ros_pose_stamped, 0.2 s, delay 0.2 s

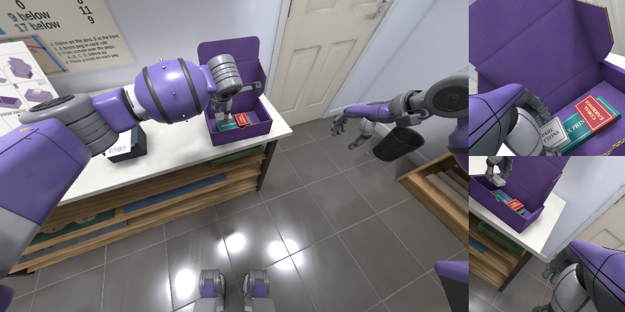R 458 -320 142, -8 -3 -100, 94 34 -9, 44, tips 15 17 124, 21 76 126, 4 76 125, -13 77 122. L 596 38 106, -1 0 -100, -96 -29 1, 35, tips 16 -21 124, 24 -71 126, 6 -71 125, -10 -43 56. Base. Head 0 56. Camera 159 0 491, 56 0 -83, 0 -100 0
right_pose: {position: {x: 0.4578, y: -0.3205, z: 0.1418}, orientation: {x: -0.574, y: -0.818, z: 0.037, w: 0.024}}
right_gripper: {position: 0.0441}
right_thumb: {thumb_x: 0.0150, thumb_y: 0.0172, thumb_z: 0.1243}
right_index: {index_x: 0.0214, index_y: 0.0762, index_z: 0.1258}
right_middle: {middle_x: 0.0038, middle_y: 0.0763, middle_z: 0.1255}
right_ring: {ring_x: -0.0126, ring_y: 0.0767, ring_z: 0.1219}
left_pose: {position: {x: 0.5965, y: 0.0377, z: 0.1062}, orientation: {x: 0.802, y: -0.597, z: -0.003, w: 0.002}}
left_gripper: {position: 0.0352}
left_thumb: {thumb_x: 0.0156, thumb_y: -0.0207, thumb_z: 0.1243}
left_index: {index_x: 0.0241, index_y: -0.0709, index_z: 0.1257}
left_middle: {middle_x: 0.0063, middle_y: -0.0709, middle_z: 0.1252}
left_ring: {ring_x: -0.0100, ring_y: -0.0429, ring_z: 0.0557}
base: {forward: 0.0000, left: 0.0000, turn_left: 0.000}
head: {pan: 0.001, tilt: 0.978}

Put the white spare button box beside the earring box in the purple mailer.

right_pose: {position: {x: 0.4579, y: -0.3202, z: 0.1417}, orientation: {x: -0.574, y: -0.818, z: 0.036, w: 0.024}}
right_gripper: {position: 0.0446}
right_thumb: {thumb_x: 0.0152, thumb_y: 0.0177, thumb_z: 0.1249}
right_index: {index_x: 0.0218, index_y: 0.0759, index_z: 0.1255}
right_middle: {middle_x: 0.0043, middle_y: 0.0760, middle_z: 0.1255}
left_pose: {position: {x: 0.6276, y: 0.0388, z: 0.0554}, orientation: {x: 0.802, y: -0.598, z: 0.001, w: 0.002}}
left_gripper: {position: 0.0204}
left_thumb: {thumb_x: 0.0167, thumb_y: -0.0327, thumb_z: 0.1223}
left_index: {index_x: 0.0228, index_y: -0.0654, index_z: 0.1245}
left_middle: {middle_x: 0.0061, middle_y: -0.0654, middle_z: 0.1238}
left_ring: {ring_x: -0.0100, ring_y: -0.0425, ring_z: 0.0561}
base: {forward: 0.0002, left: 0.0001, turn_left: 0.000}
